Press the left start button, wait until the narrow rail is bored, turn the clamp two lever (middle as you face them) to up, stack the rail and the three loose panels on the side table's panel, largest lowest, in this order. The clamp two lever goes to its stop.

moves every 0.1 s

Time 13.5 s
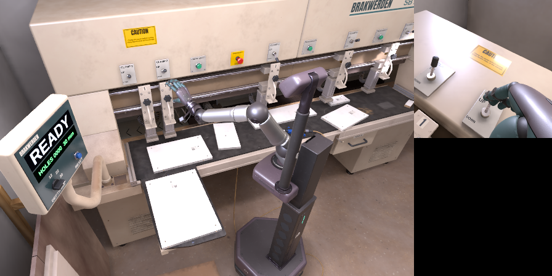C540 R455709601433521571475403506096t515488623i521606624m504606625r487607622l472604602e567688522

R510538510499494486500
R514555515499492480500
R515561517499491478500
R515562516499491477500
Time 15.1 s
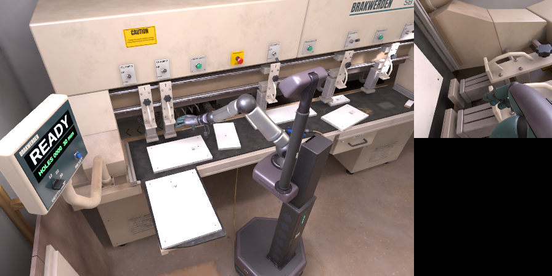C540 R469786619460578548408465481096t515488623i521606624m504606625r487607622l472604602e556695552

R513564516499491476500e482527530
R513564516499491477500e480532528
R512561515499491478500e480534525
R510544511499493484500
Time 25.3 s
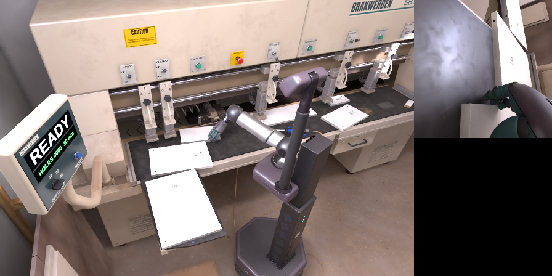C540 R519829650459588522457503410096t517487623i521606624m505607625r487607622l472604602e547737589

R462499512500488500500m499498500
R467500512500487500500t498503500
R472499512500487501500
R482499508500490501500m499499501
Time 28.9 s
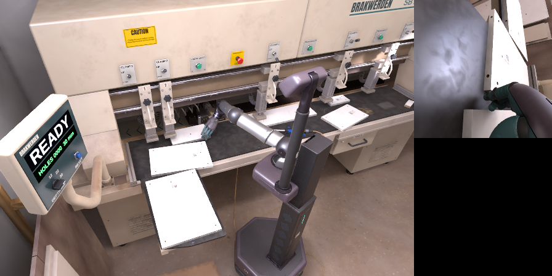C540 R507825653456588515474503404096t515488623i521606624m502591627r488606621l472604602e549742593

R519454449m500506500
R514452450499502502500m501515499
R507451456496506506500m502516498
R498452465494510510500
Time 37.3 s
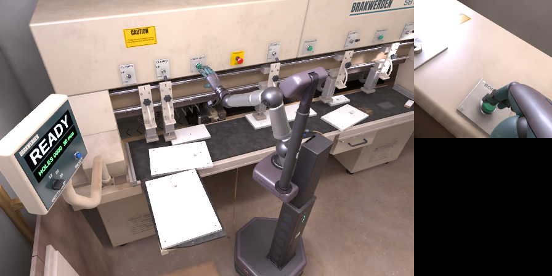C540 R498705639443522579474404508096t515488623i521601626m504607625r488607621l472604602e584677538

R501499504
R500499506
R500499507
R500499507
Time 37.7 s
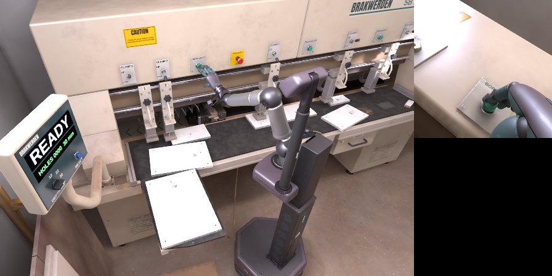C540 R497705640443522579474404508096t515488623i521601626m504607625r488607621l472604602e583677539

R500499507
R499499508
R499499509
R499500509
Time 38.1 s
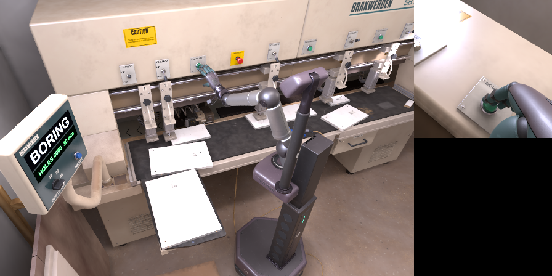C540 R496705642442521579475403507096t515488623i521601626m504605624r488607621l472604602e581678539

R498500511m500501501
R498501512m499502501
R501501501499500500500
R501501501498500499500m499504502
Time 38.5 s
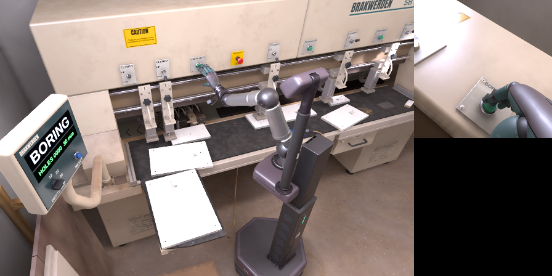C540 R496705642442519579476403505096t515488623i521601626m505605625r488607621l472604602e579679540

hold
Rm499504501
hold
hold
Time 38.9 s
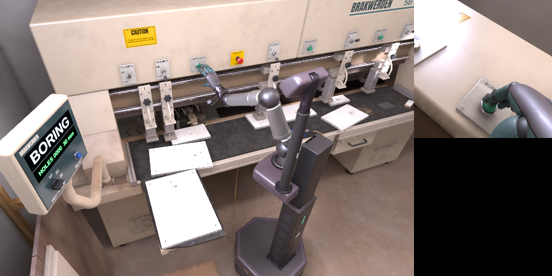C540 R496705641442520579475403506096t515488623i521601626m504605626r488607621l472604602e581678540

R504500495m499505500
R507500487498501499500m499505499
R507500486
hold
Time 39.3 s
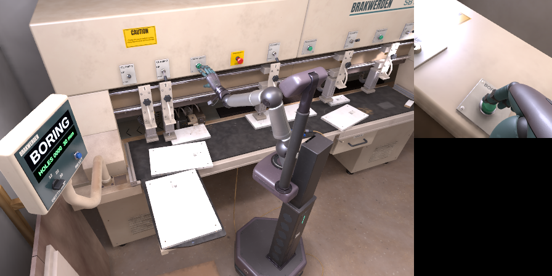C540 R498705639443521579474404507096t515488623i521601626m503609625r488607621l472604602e584677538

Rm500498500
Rm501497500
hold
hold
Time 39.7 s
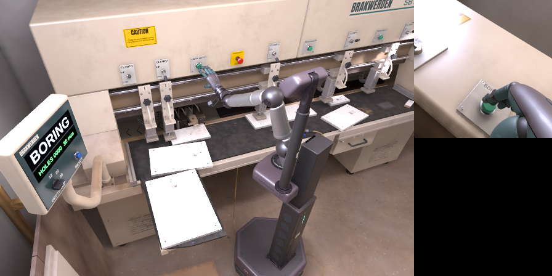C540 R498705638443522579474404508096t515488623i521601626m504607625r488607621l472604602e585676538

hold
R500504479
R497509459501499500500
R490514445
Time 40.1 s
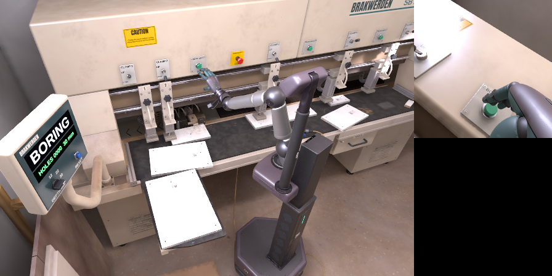C540 R497707633443522579474404508096t515488623i521601626m504607625r488607621l472604602e587676537

R482516445501498500500
R469519454500497500500
R458522462500496501500
R449523469499496501500e458519486
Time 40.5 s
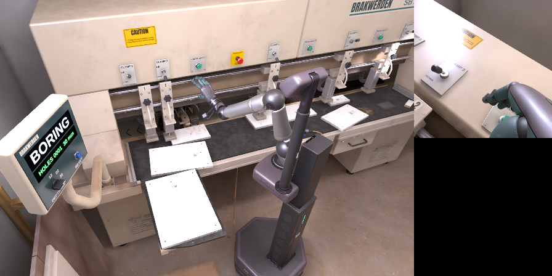C540 R487713616440521577474404506096t515488623i521601626m504607625r488607621l472604602e585677533

R445523473499496501500
R442523474499495501500
R442523475499495501500
R442523475499495502500
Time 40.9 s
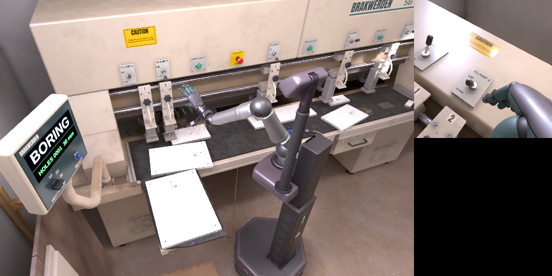C540 R468721607436521574475403506096t515488623i521601626m504607625r488607621l472604602e571684529

R446522476499495502500
R461516482
R479509490
hold
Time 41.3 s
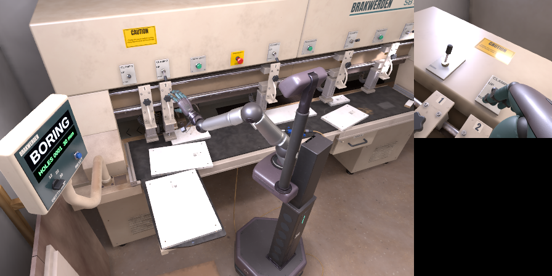C540 R456726601433521572476403506096t515488623i521601626m504607625r488607621l472604602e561691527

hold
hold
hold
hold
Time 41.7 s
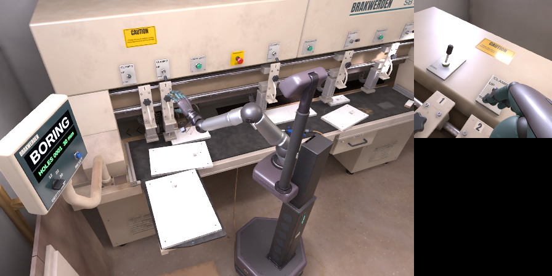C540 R455726601433521572476403506096t515488623i521601626m504607625r488607621l472604602e560692527

hold
hold
hold
hold
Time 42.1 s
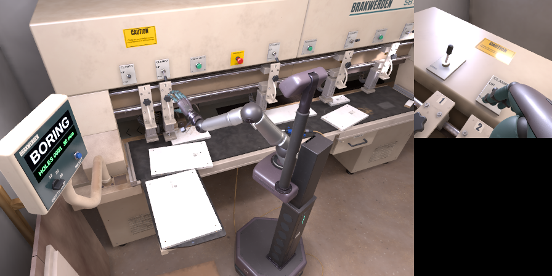C540 R455726601433521572476403506096t515488623i521601626m504607625r488607621l472604602e560692527

hold
hold
hold
hold
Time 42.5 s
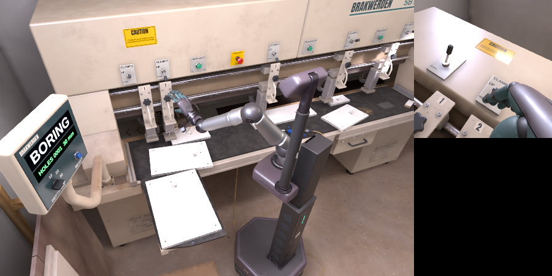C540 R455726601433521572476403506096t515488623i521601626m504607625r488607621l472604602e560692527

hold
hold
hold
hold
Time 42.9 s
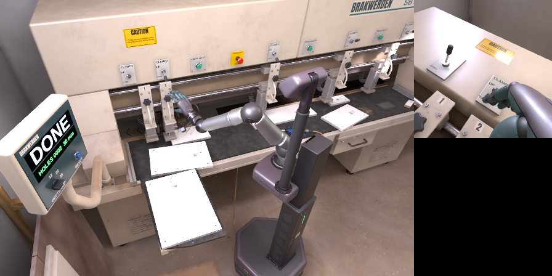C540 R455726601433521572476403506096t515488623i521601626m504607625r488607621l472604602e560692527

hold
hold
hold
hold
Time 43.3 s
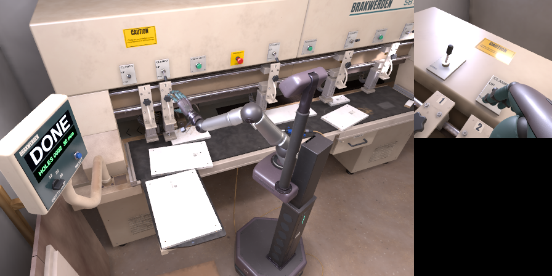C540 R455726601433521572476403506096t515488623i521601626m504607625r488607621l472604602e560692527

hold
hold
hold
hold
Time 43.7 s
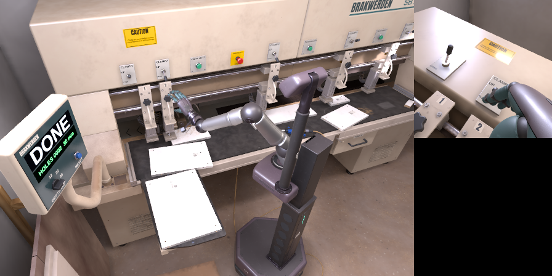C540 R455726601433521572476403506096t515488623i521601626m504607625r488607621l472604602e560692527

hold
hold
hold
hold
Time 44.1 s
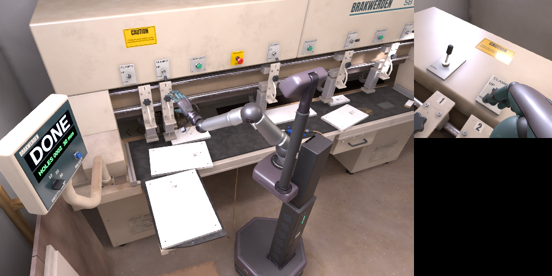C540 R455726601433521572476403506096t515488623i521601626m504607625r488607621l472604602e560692527

hold
hold
hold
hold
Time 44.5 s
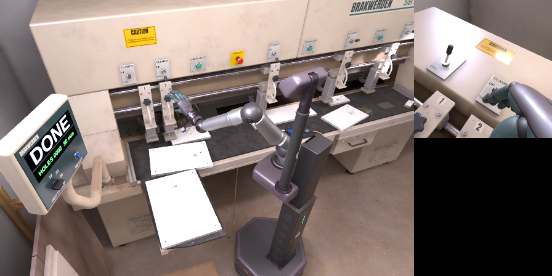C540 R455726601433521572476403506096t515488623i521601626m504607625r488607621l472604602e560692527

hold
hold
hold
hold
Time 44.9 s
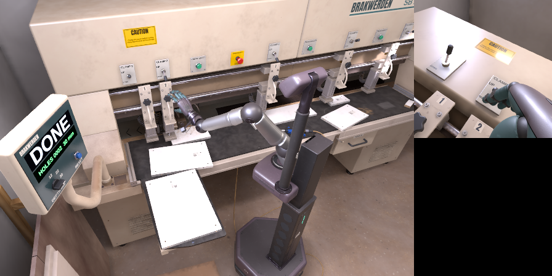C540 R455726601433521572476403506096t515488623i521601626m504607625r488607621l472604602e560692527

hold
hold
hold
R493492514
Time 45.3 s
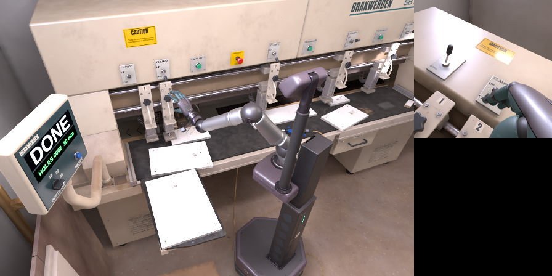C540 R455726601433521572476403506096t515488623i521601626m504607625r488607621l472604602e560692527

R485486527
R483478532
R486474526
R493469515e502498505
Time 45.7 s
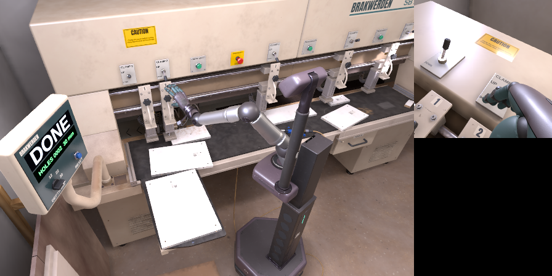C540 R450720610433521572476403506096t515488623i521601626m504607625r488607621l472604602e558693531

R498466507e507494501
R500464503e510492499
R501464501
R501461502m499509499
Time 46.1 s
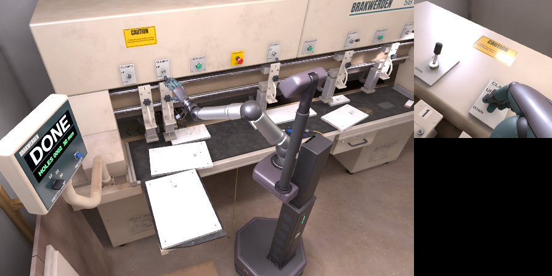C540 R449711610433522571475403506092t515488623i521601626m505587626r488607622l472604602e560691531

R502460502m499519498r500501500
R503466503m498527498
R504476503m498538497
R508493498m497543497
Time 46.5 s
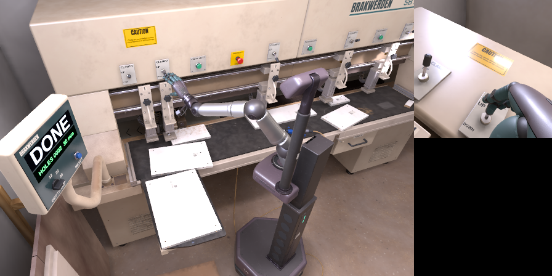C540 R450702608433519571477403505096t515488623i521601626m505599625r487607622l472604602e564688531

R510509491m497538495
R514519477m498513497
R518519468m500494502
R516513474m501485504
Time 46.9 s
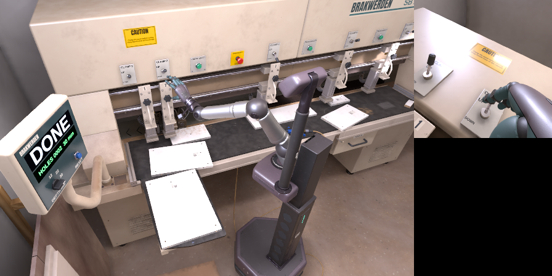C540 R453707603433520572476403506096t515488623i521601626m503617623r487607622l472604602e567687529

Rm501486503
R505503496
hold
hold
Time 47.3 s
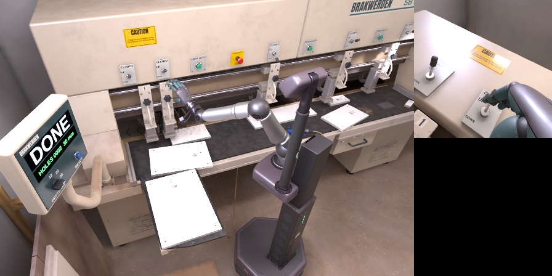C540 R455708601433521572476403506096t515488623i521601626m503607625r487607622l472604602e568686528

hold
B500501501
B503508502
B510520505
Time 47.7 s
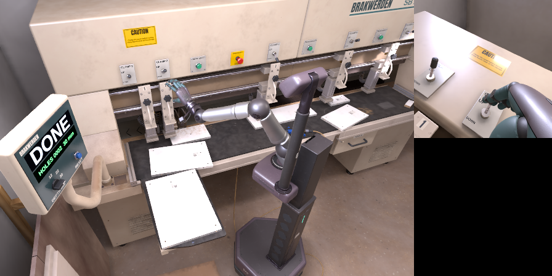C540 R454708600433521571476403506096t515488623i521601626m503607625r487607622l472604602e567686527

B517534509
B522545512
B524551514
B524551514
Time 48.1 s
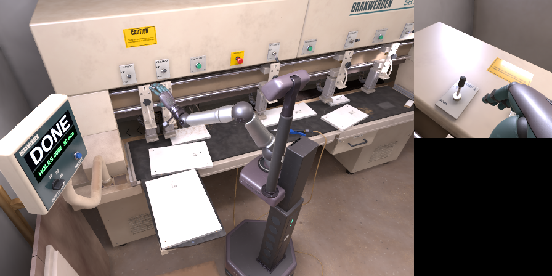C540 R433709589431521569476403505096t515488623i521601626m503607625r487607622l472604602e549686520

B522546512
B518537510
B512524507
B504510503
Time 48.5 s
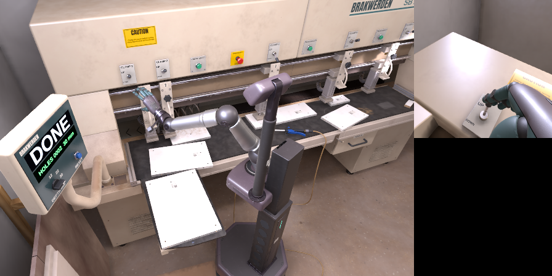C540 R413709578429521567476403504096t515488623i521601626m504607625r487607622l472604602e532685512

hold
hold
hold
hold
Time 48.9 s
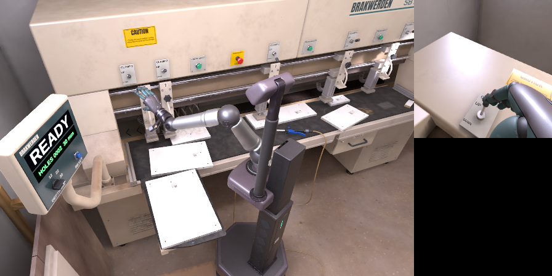C540 R414708578429521567476403504096t515488623i521601626m504607625r487607622l472604602e532686512

hold
hold
hold
hold
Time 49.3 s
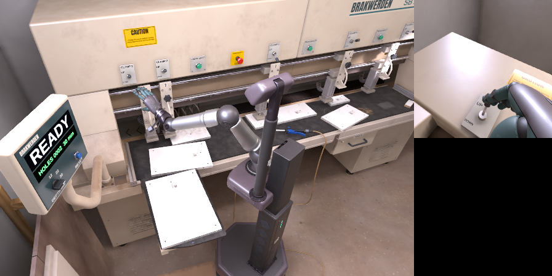C540 R413708578429521567476403504096t515488623i521601626m504607625r487607622l472604602e532686512

hold
R504503500496494496500
R506508499492489493500
R506513499489484490500
R504518497487483488500
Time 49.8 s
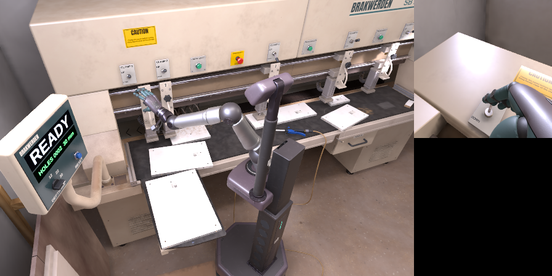C540 R414711577424529559470405508096t515488623i521601626m504607625r487607622l472604602e535683515

R501522496486483486500
R497526493486483485500
R494529492486484485500
R491533490486485484500
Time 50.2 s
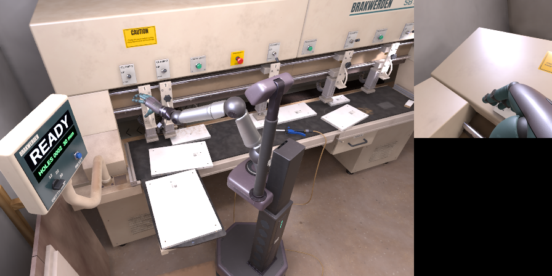C540 R413720575421549538453413514096t515488623i521601626m504607625r487607622l472604602e540680521

R487537489486487483500
R484542487486488482500
R482547486487491481500
R480550485487493480500
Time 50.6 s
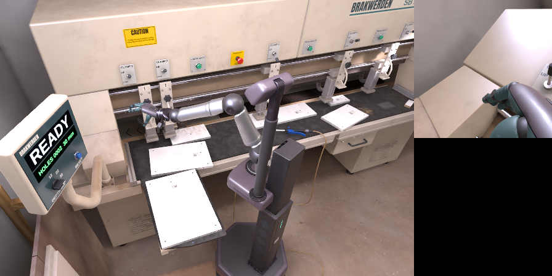C540 R408732570428566521437424518096t515488623i521601626m504607625r487607622l472604602e537681529

R478554484487496479500
R477557483487498478500
R476560484488501478500
R477561484489504478500
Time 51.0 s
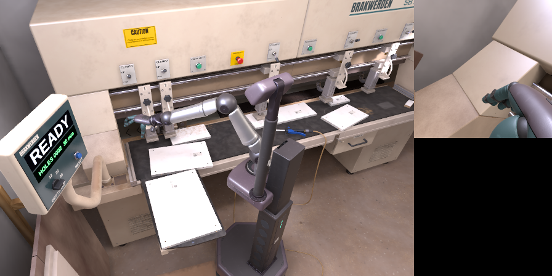C540 R401753564447585507418447524096t515488623i521601626m504607625r487607622l472604602e529686537

R478561485490508479500
R481560487491511479500
R484558489493513480500
R487556492494515481500
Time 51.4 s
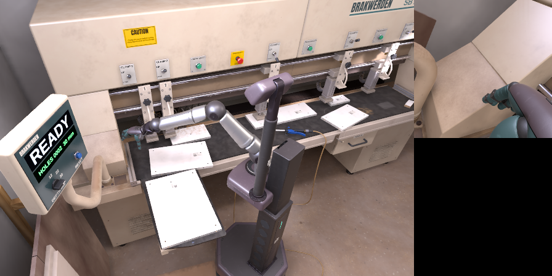C540 R394773559470595502412471537096t515488623i521601626m504607625r487607622l472604602e516697535

R491553495495517483500e462543482
R494550498496519484500e465544484
R498547502497520485500
R502544505498521486500
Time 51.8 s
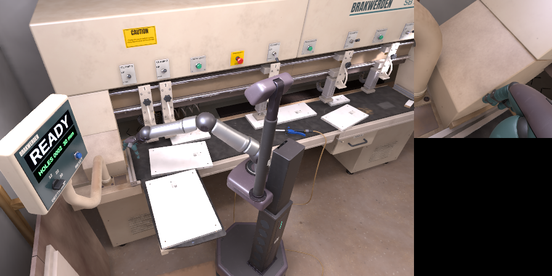C540 R392788558487599501416488553096t515488623i521601626m504607625r487607622l472604602e505710530

R506541509499522487500
R511539512499523488500
R516536517500523489500
R521534521501523490500
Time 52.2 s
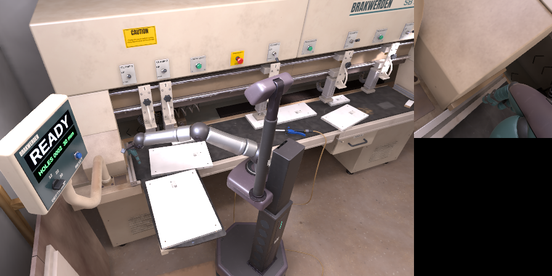C540 R395803562503600501433501574096t515488623i521601626m504607625r487607622l472604602e498723527

R528532528502523491500
R532529532503522492500
R527520526502517494500
hold
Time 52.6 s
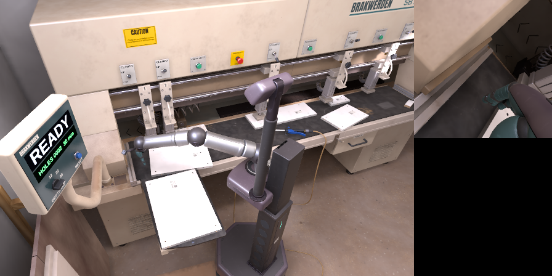C540 R404813571513599501453505588096t515488623i521601626m504607625r487607622l472604602e495731528

hold
hold
hold
hold
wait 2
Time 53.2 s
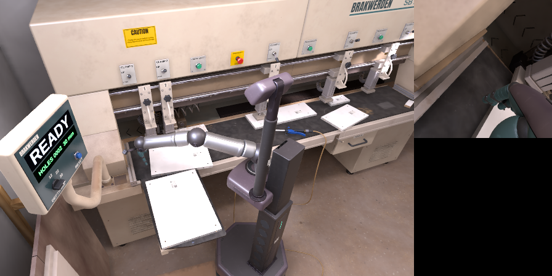C540 R405814573514599501456505590096t515488623i521601626m504607625r487607622l472604602e495732528

R502500501
hold
hold
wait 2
R500515506
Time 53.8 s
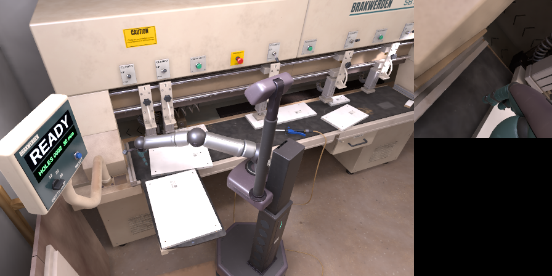C540 R405814573514599501456505590096t515488623i521601626m504607625r487607622l472604602e495732529

R498530511
R499542512
R502541508
R515529505
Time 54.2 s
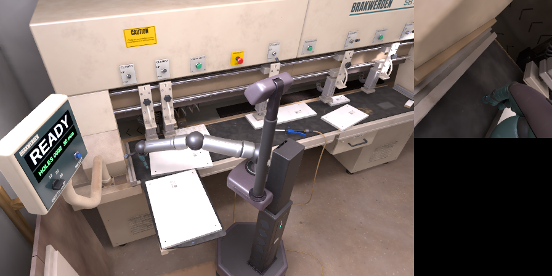C540 R404826576514599501456505590096t515488623i521601626m504607625r487607622l472604602e493740531

R529515506501499500500
R541505507
R547500507500499500500
R551500509t496499500
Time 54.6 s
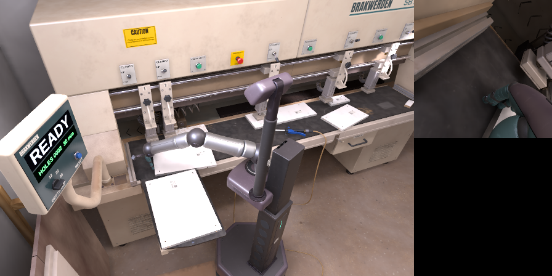C540 R415829578514599502455505589096t518488623i521601626m504607625r489608622l472604602e495732528

R550499510t495499499
R550499511i501505498r498499500
R549499511t495500500
R550499512500501499500t495500500i500504499r498499500
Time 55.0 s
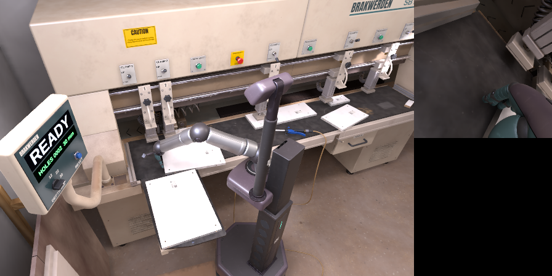C540 R430829582514599502455505589096t517488623i521602625m504607625r488607621l472604602e499721525

R549499512500502500500t495500500r498499500
R549499512t495499499i500503499
R548499513500503500500
R549499513500503499500
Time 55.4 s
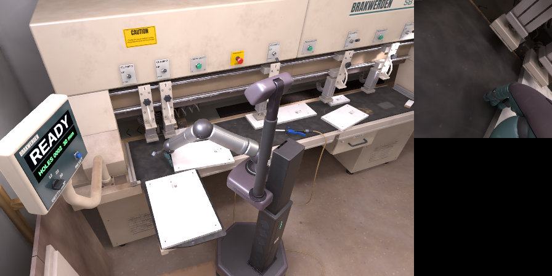C540 R443829585513599501456505590096t514488623i521605624m504607625r488607621l472604602e503714524

R549500512500503499500
R549499512500503499500r498499501
R549500511500503500500
R549499510500503500500r497498501
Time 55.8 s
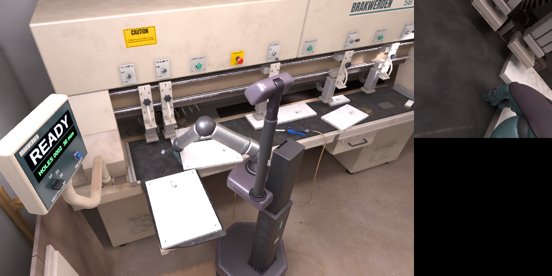C540 R457829590514599501459505591096t513488622i521605624m504607625r488607622l472604602e506710523

R549500509500503500500t499500500
R549499508500503499500
R549499508500503499500t501500500
R550499507
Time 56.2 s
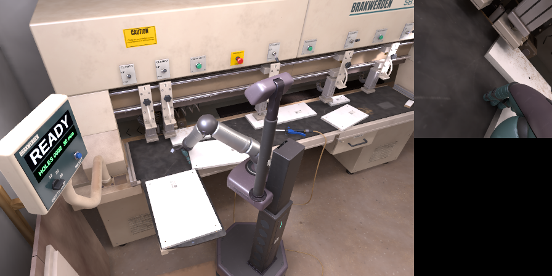C540 R473829593514599501461505592096t513488623i521605624m504607625r488607622l472604602e508706522

R550499506t502500500
R550499504500502500500
R549500503
R547500502r497497501
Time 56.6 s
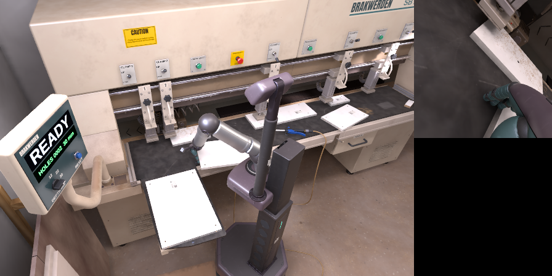C540 R488829594514599501461505592096t515488623i521605624m504607625r488608621l472604602e510704521

R544499501
R539499500500500499500
R533499499
R523500499
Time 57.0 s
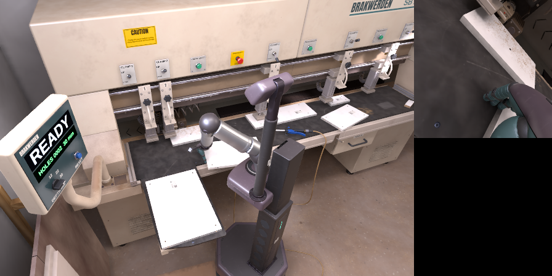C540 R498828595514599501461505592096t516488623i521605624m504607625r487607622l472604602e510703520

R514500500
Rr498497500
hold
hold
Rr499499500
